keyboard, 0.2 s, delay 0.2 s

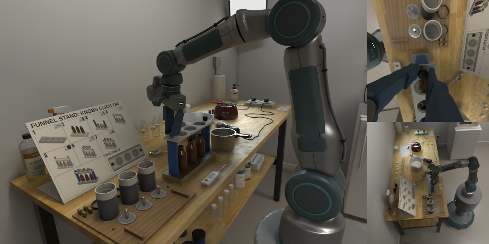R -60 285 829, -8 99 11, -58 -14 80, 20. Base. Camera 484, -1 29 96, 100 4 0

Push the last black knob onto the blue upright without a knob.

> x20
